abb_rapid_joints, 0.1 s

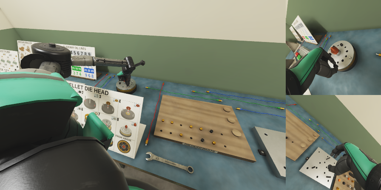R joints 70 47 -41 75 74 -81 -12, 601 -301 307, 1 0 -100, 87 50 1, 31, tips 15 23 124, 24 70 125, 6 70 125, -10 40 66, -21 39 60. L joints 101 76 -121 84 56 -70 99, 455 593 104, 0 -1 -100, -21 -98 1, 3, tips 15 -34 124, 16 -57 126, 7 -45 62, -10 -43 56, -22 -42 51. Torso joints 371. Base. Head 43 40. Camera 72 58 557, 54 52 -66, 69 -73 -2
T_ROB_R: MoveAbsJ [70.5,47.2,-40.6,75.5,73.6,-80.8,-12.5], vmax, fine, tool0;
T_ROB_R: g_MoveTo 31.4;
T_ROB_R: Set_thumb [14.6,23.3,124.4];
T_ROB_R: Set_index [23.7,69.5,125.1];
T_ROB_R: Set_middle [5.9,69.9,124.9];
T_ROB_R: Set_ring [-9.9,40.4,65.7];
T_ROB_R: Set_little [-21.4,38.6,59.8];
T_ROB_L: MoveAbsJ [101.1,76.3,-121.0,84.1,55.5,-70.1,98.6], vmax, fine, tool0;
T_ROB_L: g_MoveTo 2.8;
T_ROB_L: Set_thumb [15.0,-33.6,124.1];
T_ROB_L: Set_index [15.8,-57.4,125.5];
T_ROB_L: Set_middle [6.7,-45.3,62.5];
T_ROB_L: Set_ring [-10.1,-43.2,55.9];
T_ROB_L: Set_little [-21.7,-41.6,50.8];
Set_torso [371.1];
Set_base [0.0,0.0,0.0];
Set_head [43.4,40.4];

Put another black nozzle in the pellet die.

T_ROB_R: MoveAbsJ [70.5,47.1,-40.6,75.4,73.6,-80.8,-12.5], vmax, fine, tool0;
T_ROB_R: Set_thumb [14.5,23.4,123.7];
T_ROB_R: Set_ring [-10.0,40.4,65.7];
T_ROB_R: Set_little [-21.1,38.6,59.9];
T_ROB_L: MoveAbsJ [99.3,77.1,-120.4,79.5,56.0,-66.8,96.0], vmax, fine, tool0;
T_ROB_L: g_MoveTo 0.5;
T_ROB_L: Set_thumb [16.0,-43.0,121.4];
T_ROB_L: Set_index [17.6,-46.3,121.7];
T_ROB_L: Set_middle [6.7,-44.7,62.7];
T_ROB_L: Set_ring [-10.2,-43.5,55.7];
T_ROB_L: Set_little [-21.3,-41.7,50.8];
